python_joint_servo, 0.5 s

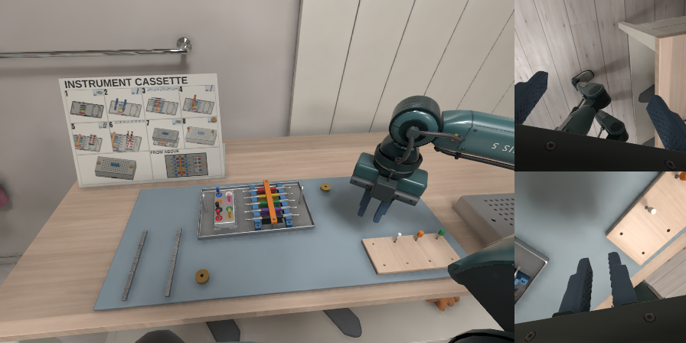R joints 62 88 -64 128 -91 89 92, 325 -358 928, 0 1 -100, -78 -62 -1, 19. L joints 114 101 -102 127 -87 102 -101, 287 423 982, 0 1 -100, 79 -62 0, 110. Torso joints 372. Base. Camera 109 -30 1309, 71 -27 -65, -35 -94 0
right.servo_j([1.080, 1.527, -1.111, 2.228, -1.597, 1.551, 1.597])
right.gripper.move(0.019)
left.servo_j([1.993, 1.761, -1.785, 2.219, -1.521, 1.777, -1.767])
left.gripper.move(0.110)
torso.move(0.372)
base.move(0.000, 0.000, 0.000)

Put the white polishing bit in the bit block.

right.servo_j([0.997, 1.786, -1.191, 2.210, -1.587, 1.355, 1.472])
